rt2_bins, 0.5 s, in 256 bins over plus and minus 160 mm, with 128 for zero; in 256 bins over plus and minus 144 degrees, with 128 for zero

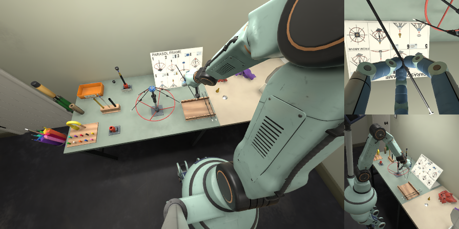R 502 28 262, 62 16 -77, 28 87 40, 2, tips 0 -8 146, 10 6 147, -7 3 146. Base. Camera 34 199 774, 45 -8 -89, -18 -98 0

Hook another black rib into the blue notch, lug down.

0 65 210 106 139 134 143 255 128 128 128 128 128 128 128 128 128 128 128 128
